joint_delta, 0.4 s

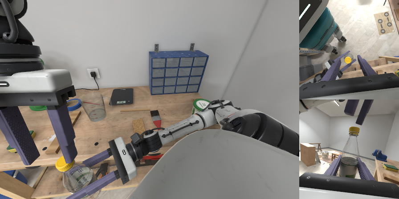R joints 18 63 -57 128 -3 14 -132, 358 -21 140, 34 94 0, 94 -34 0, 57. L joints 119 -3 -91 74 -54 109 -148, 353 -34 286, -17 21 -96, 75 67 1, 66. Torso joints 406. Camera 125 -69 510, 51 -63 -59, -78 -63 0

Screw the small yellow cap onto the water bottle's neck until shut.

R522541528490523529536495 L544657548703452426545500
